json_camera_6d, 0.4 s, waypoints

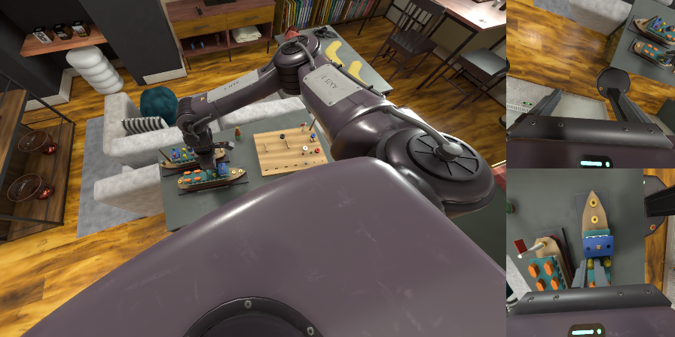R -166 -8 696, -1 44 90, 18 89 -43, 12. L -480 114 216, 0 43 90, 85 -47 22, 110. Base. Head -31 65. Camera 745, 0 -43 -90
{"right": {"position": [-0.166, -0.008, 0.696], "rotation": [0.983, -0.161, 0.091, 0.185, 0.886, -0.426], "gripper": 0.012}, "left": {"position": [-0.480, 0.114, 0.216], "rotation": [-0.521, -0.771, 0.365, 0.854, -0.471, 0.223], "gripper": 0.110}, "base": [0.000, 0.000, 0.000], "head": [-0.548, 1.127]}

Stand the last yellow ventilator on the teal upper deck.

{"right": {"position": [-0.165, -0.003, 0.705], "rotation": [0.983, -0.158, 0.094, 0.183, 0.887, -0.424], "gripper": 0.000}, "left": {"position": [-0.479, 0.115, 0.216], "rotation": [-0.521, -0.772, 0.364, 0.854, -0.470, 0.224], "gripper": 0.110}, "base": [0.000, 0.000, 0.000], "head": [-0.548, 1.126]}
